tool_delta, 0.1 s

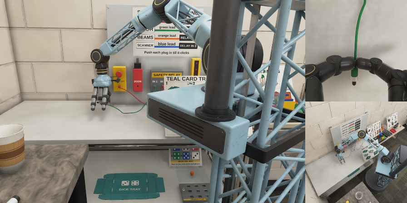R -272 411 1230, 7 99 -11, -14 -10 -99, 0, tips 0 -14 157, 30 110 169, 0 8 160, -30 110 169. Camera 474, 0 30 95, 100 -1 0

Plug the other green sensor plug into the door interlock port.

R507505480496499507501t500508496i500499501m500487492r500500500
